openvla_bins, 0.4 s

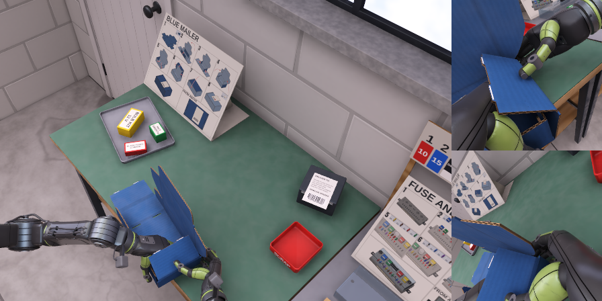R -102 293 1165, -79 -28 55, 62 -36 70, 70, tips 21 8 124, 20 90 125, 4 94 125, -13 98 121, -28 90 109. L -173 340 1196, 18 83 53, -91 35 -23, 76, tips 15 -1 124, 21 -93 125, 4 -92 125, -13 -92 122, -27 -93 108. Base. Camera 2012, 0 -64 -77

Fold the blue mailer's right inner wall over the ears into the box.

129 126 126 121 119 129 133 128 129 128 128 126 129 128 127 128 128 126 128 128 129 128 128 128 128 128 128 128 197 128 128 128 127 129 128 128 128 128 128 128 128 128 128 128 128 128 128
